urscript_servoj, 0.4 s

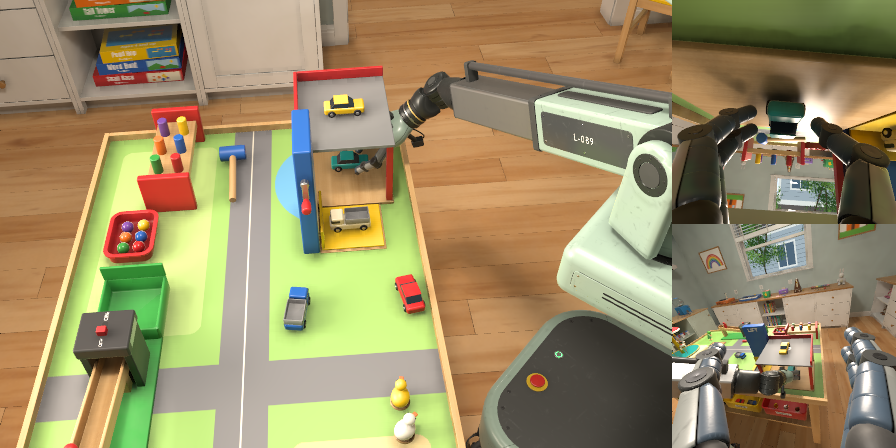R joints 32 87 97 83 -92 5, 609 -238 1045, 50 86 -12, 85 -52 -13, 126, tips 0 -75 146, 12 74 147, -12 74 147. L joints -24 65 247 -53 -57 7, 733 46 654, 52 50 -69, -71 70 -3, 59, tips 0 39 145, 12 -38 146, -12 -38 147. Torso joints 592. Camera -73 957 1681, 49 -50 -71, -74 -67 -4
servoj([0.5656, 1.5217, 0.097, 1.4459, -1.5986, 0.0824]) # right
rq_move(0) # right
set_thumb([0.000, -0.075, 0.146]) # right
set_index([0.012, 0.074, 0.147]) # right
set_middle([-0.012, 0.074, 0.147]) # right
servoj([-0.4159, 1.1404, 0.247, -0.9175, -0.9991, 0.1141]) # left
rq_move(135) # left
set_thumb([0.000, 0.039, 0.145]) # left
set_index([0.012, -0.038, 0.146]) # left
set_middle([-0.012, -0.038, 0.147]) # left
set_torso([0.592])

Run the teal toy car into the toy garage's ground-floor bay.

servoj([-0.4708, 1.2054, 0.216, -0.6953, -1.0704, 0.0007]) # left
rq_move(133) # left
set_index([0.012, -0.038, 0.147]) # left
set_middle([-0.012, -0.039, 0.147]) # left
